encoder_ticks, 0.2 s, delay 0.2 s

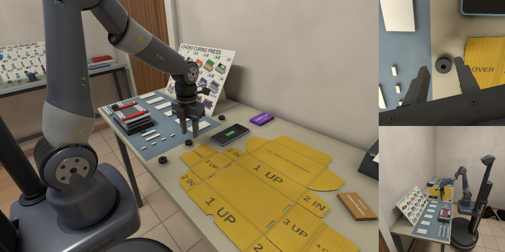R joints -5 26 102 0 52 -13, 438 35 49, 0 1 -100, 31 -95 -1, 40. Torso joints 456. Base. Camera 94 -477 445, 48 71 -51, 80 -59 -7
1991,2340,3208,2053,2643,1899,40,456,0,0,2048

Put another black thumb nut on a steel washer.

1994,2355,3243,2053,2594,1896,36,456,0,0,2048
